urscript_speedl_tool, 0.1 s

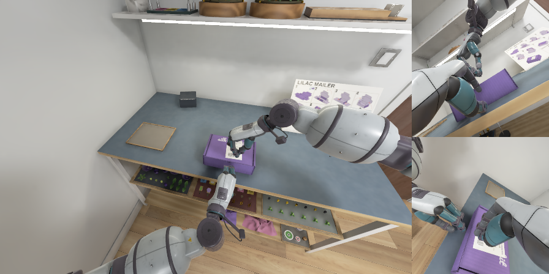R 140 509 409, -1 100 -4, -95 1 32, 0, tips 17 57 151, 31 59 152, 5 66 154. L 103 586 347, 21 57 79, -16 82 -55, 14, tips 22 -36 153, 22 -88 156, 9 -54 93. Base. Head 0 45. Camera 1446, 0 71 71, 100 0 0

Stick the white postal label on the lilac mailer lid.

speedl(in_tool([-0.030, -0.136, -0.050, -0.03, -0.05, 0.58]), a=5) # right
rq_move(248) # right
set_thumb([-0.010, -0.065, 0.013]) # right
set_index([0.007, 0.047, 0.016]) # right
set_middle([-0.008, 0.025, 0.014]) # right
speedl(in_tool([-0.072, 0.013, -0.117, 0.00, 0.00, 0.00]), a=5) # left
rq_move(227) # left
set_thumb([0.002, 0.013, -0.001]) # left
set_index([0.004, 0.015, -0.005]) # left
set_middle([0.000, 0.000, 0.000]) # left
set_base([0.000, 0.000, 0.00])
set_head([0.00, 0.00])
